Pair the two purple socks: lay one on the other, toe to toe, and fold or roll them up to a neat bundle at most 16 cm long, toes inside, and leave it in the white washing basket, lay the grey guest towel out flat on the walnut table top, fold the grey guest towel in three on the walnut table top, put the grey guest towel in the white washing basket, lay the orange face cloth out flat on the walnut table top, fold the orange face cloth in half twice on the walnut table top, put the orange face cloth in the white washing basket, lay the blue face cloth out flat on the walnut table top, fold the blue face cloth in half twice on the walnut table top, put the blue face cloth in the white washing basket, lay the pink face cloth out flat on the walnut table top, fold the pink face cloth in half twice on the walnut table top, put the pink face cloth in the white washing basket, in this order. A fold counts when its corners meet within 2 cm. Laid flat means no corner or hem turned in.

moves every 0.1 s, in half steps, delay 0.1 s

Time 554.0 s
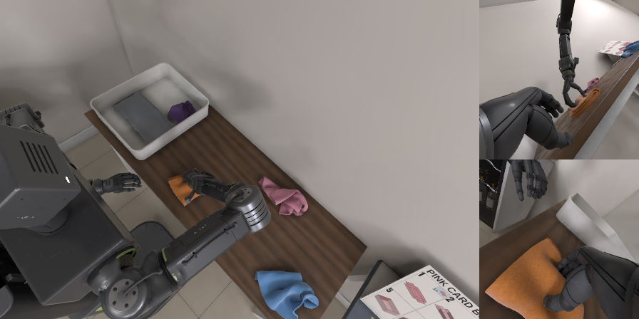C563 R479752340501600499428501570045t512509605i517567605m503567605r489564602l477565592e525649290 L426749332573565520437576483036t512485605i518437606m503437605r489436602l477435592e344690365

R480502490500464500500l500498500 L494514475502500494500
R478502489500468500500e477492523 L494514475502498494500e500526480
R478502489500470500500m500500501l500499500e484498518 L495514476503498492500e498528476
R478502486500474500500e489502512 L500516477503498492500e498528476
R476502485500478500500r500499500l500499500e488500513 L501516478503498492500e501526476
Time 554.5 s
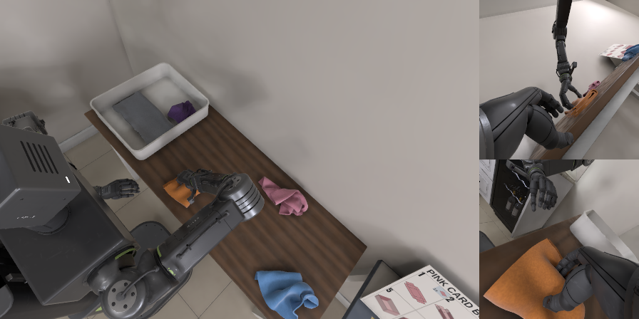C563 R475752339502600500415501553044t512509605i517566605m503565605r489561602l477563592e521647295 L425752327576561522441579484036t512485605i518437606m503437605r489436602l477435592e344696361

R475502483499482502500e490502510 L503516480502498494500e502526474
R473502482499484502500l500499500e491502508 L504516478502498494500e502526474
R470502480500486500500r500499500e492504507 L507516478502496494500e503530472
R470502477500488500500 L511514478502496494500e505530471
R473502479m500501500 L510512480502496494500e503526472
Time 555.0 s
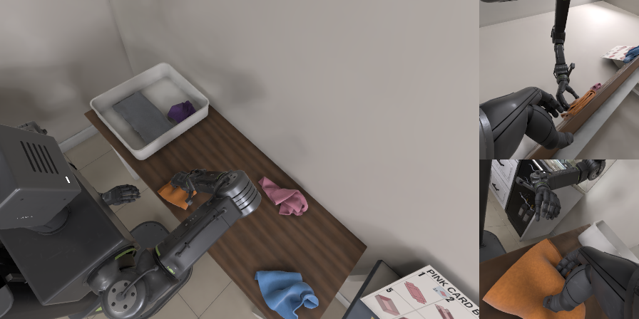C563 R470752335502600500410501543043t512509605i517565605m503565605r489561602l477562592e519647296 L426756323579556525446583484036t512485605i518437606m503437605r489436602l477435592e345702355

R479502484499494502500 L509510484e501518476
R486502489 Le498510483
L502504494
hold
R496502495500500500500
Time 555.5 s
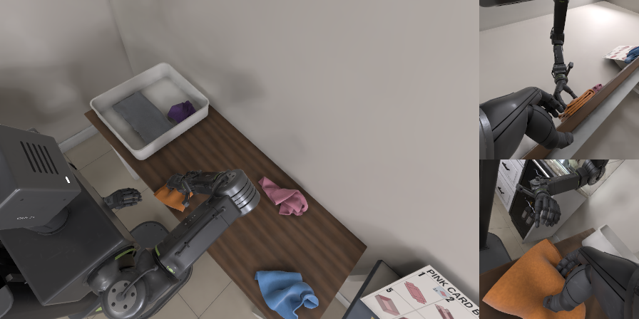C563 R467752334501600500409501541043t512509605i517565605m503564605r489560602l477562592e518647297 L428757321580555526448584483036t512485605i518437606m503437605r489436602l477435592e345705351

hold
hold
hold
R496502495500498500500t501501500i500501500m500502501r500501500l500501500 L502496497501500498500i500499500m500499500l500499500
R494502491i500502500m500503501r500504500l500504500 L505494496t500502500i500498500m500498500r500498500l500498500e496500495
R490502487500496500500t501495500i500509500m500509501r500512500l500513500 L514492495500502497500e496502492
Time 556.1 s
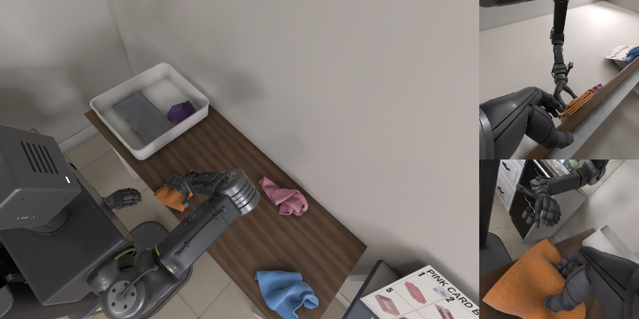C563 R467752333501600500409501540044t512509605i517566605m503565605r489562602l477563592e518647297 L428757321580554526448584484037t512485605i518436606m503436606r489436602l477434592e345705351

R485502484500494500500t501500500i500504500m500505500r500509500l500507500 L519492494500502497500i500498500m500498500l500498500e496504489
R483502482500494500500t501495500i501509500m500509500r500513500l501507499 L524492495501502496500r500499500e498506489
R485502484500494500500t501497500i501506500r500508500l500504499 L524492498t501501500r500499500e500508490
R486502485t501491500i501511500m500512500r501513499l500508498 L523494500502502497500i500499500m500499500l500499500
R486502485500496500500t501494499i501507499m500507500r501508499l500503499 L523494502502500494500t500501500
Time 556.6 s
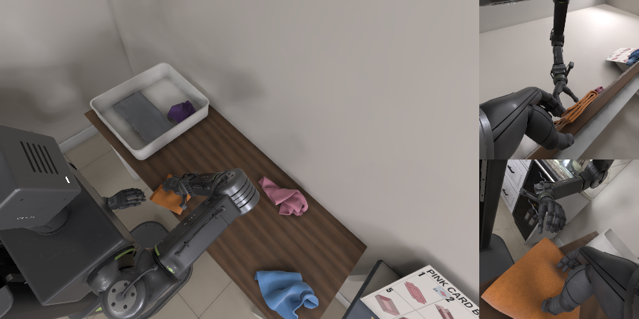C563 R464752330502600500407502537062t512502605i517577606m503577605r489578602l477577591e518647297 L433755321581552525450585485041t513487605i518434606m503434606r489434602l477432592e344706349

Rt502490499i501511499m500511500r500511498l500506497 L520496503
R492502491t502489498i501511498m500511499r500510499l500505498 L513498502501500496500
Rt501490498i501510498m500510499 L507500500
Rt500494499r500499501
Rt500499500i500502500m500502500r500494501
